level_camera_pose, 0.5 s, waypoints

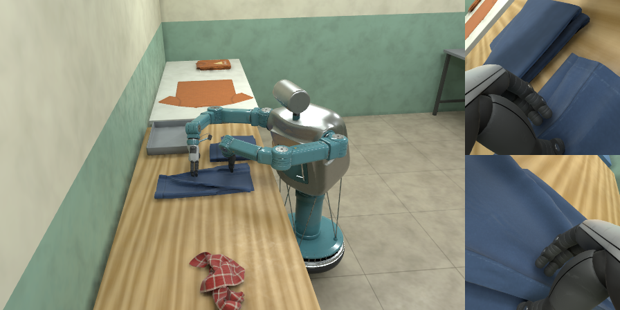R -210 994 1727, 1 100 5, -6 5 -100, 46, tips 15 16 125, 21 78 125, 4 77 125. L -24 998 1757, 0 100 0, -1 0 -100, 28, tips 15 -26 124, 21 -69 125, 4 -70 125. Base. Camera 1018, -1 46 89, 100 2 0
R448748682501600505494505400046t500500500i500500500m500500500 L494749689500600500499500400028t500500500i500500500m500500500 B500500500

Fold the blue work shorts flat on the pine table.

R448748682500600505494505400035t500507500i500495500m500494500 L494749689500600500499500400021t500497501i500504500m500506501
